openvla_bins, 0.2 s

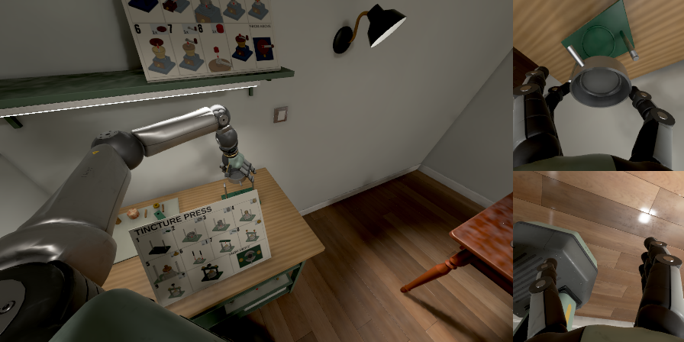R 334 978 585, 15 72 68, 69 41 -59, 126, tips 0 -75 145, 23 74 147, 0 74 147, -23 74 147. L -91 11 798, 6 56 82, -97 -14 17, 83, tips 0 54 145, 23 -78 145, 0 -46 147, -23 -78 145. Base. Head 20 41. Camera 1584, 0 -76 -65

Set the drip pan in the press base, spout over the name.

128 128 128 128 128 128 255 128 128 128 128 128 128 128 128 128 128 128 128 128 131 131 128 128 128 137 128 128 128 128 128 128 128 128 128 128 128 128 128 128 128 128 128
